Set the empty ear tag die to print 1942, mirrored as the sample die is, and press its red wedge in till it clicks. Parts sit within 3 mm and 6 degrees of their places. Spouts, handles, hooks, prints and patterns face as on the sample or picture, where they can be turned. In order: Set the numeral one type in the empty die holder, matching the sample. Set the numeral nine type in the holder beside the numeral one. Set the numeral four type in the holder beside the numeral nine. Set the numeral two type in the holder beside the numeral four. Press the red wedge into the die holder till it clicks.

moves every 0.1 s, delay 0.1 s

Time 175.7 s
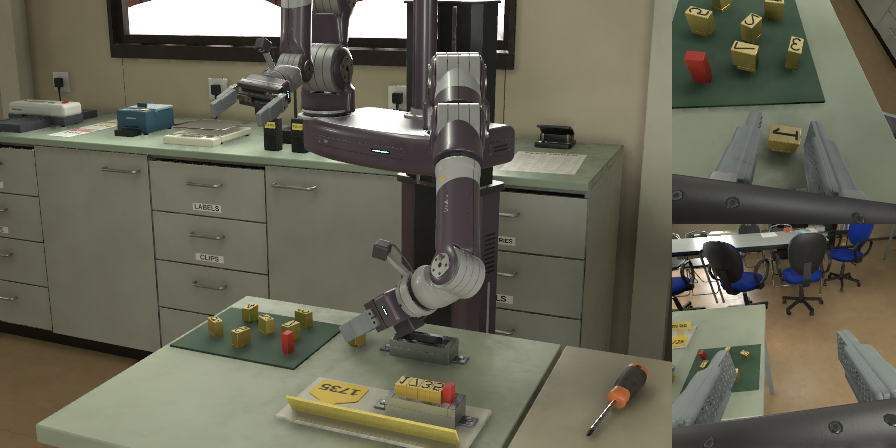C515 R451563682454529416411487545094e486480746 L506639593436558550563501578040e550561616

hold
hold
L500494502
L500486502
L501475501499499500500
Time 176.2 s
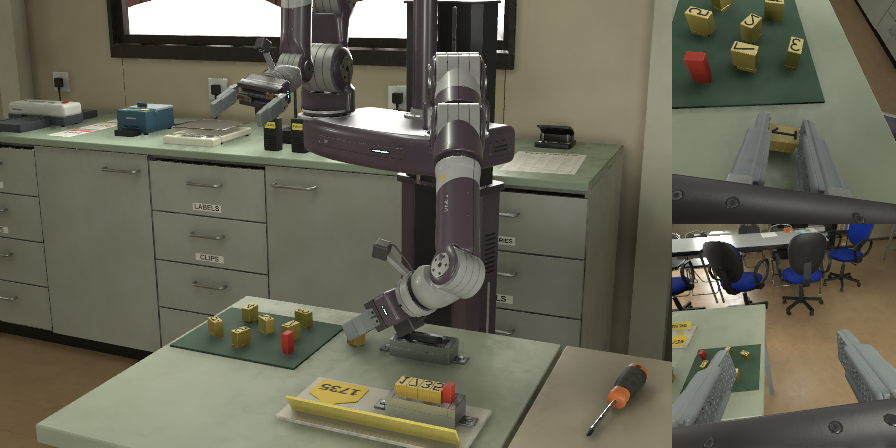C515 R451563682454529416411487545094e486480746 L506638593436558550563501578027e550561616

L502466500
L510467498500497500500
L523476493501494500500
L533487489501493500500
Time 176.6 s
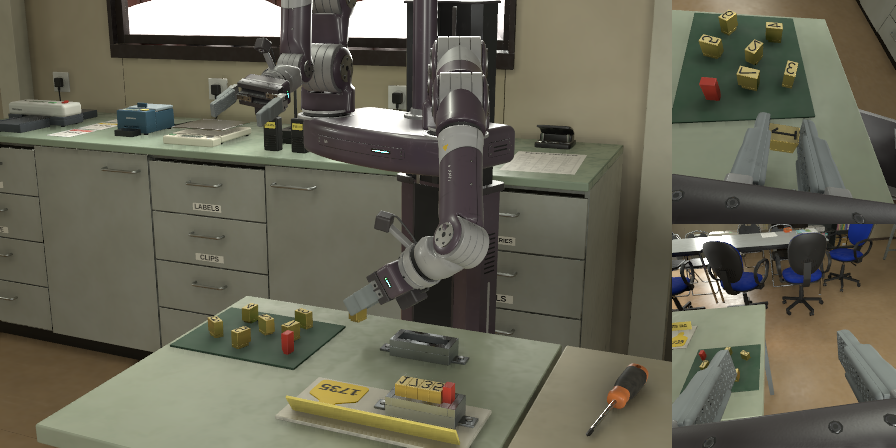C515 R451563682454529416411487545094e486480746 L507626592435559548560502580027e551547616

L536496487500493500500
L536501487499493500500
L533503488499492500500
L527503490500492500500
